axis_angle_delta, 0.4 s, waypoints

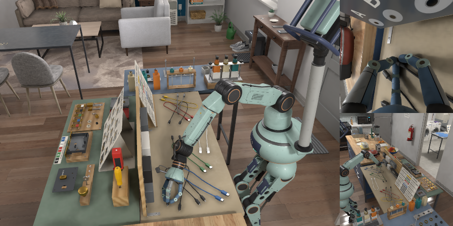R 633 375 877, 38 69 -61, -30 -54 -79, 10, tips 0 -8 147, 14 7 147, -14 6 147. Base. Camera 706 1237 1965, -9 -82 -57, -99 12 -2

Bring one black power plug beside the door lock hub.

position: 0.0 0.0 -0.1; gripper: 0.0; thumb: 0.0 1.3 -0.8; index: -1.9 -0.9 -1.1; middle: 1.9 -0.9 -1.1
base: 0.0 0.0 0.0
